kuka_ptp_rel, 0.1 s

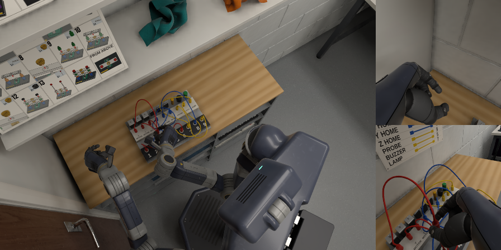R joints -74 23 52 101 -71 -94 119, 477 -172 191, 65 -12 -75, -19 -98 -1, 3, tips 15 33 124, 16 57 125, 7 45 62, -10 43 56, -22 41 51. L joints 13 45 -40 94 17 -75 73, 608 15 302, 25 -62 -74, -93 -37 0, 11, tips 16 -28 124, 15 -66 126, 7 -43 74, -10 -40 66, -22 -39 60. Torso joints 637. Base. Camera 183 125 1444, 15 -29 -95, -88 -47 1

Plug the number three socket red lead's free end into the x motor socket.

R: PTP_REL {A1 1.45, A2 3.02, A3 -0.40, A4 -4.74, A5 -2.77, A6 -1.76, A7 4.39}
R: GRIP(0.0)
L: GRIP(10.6)
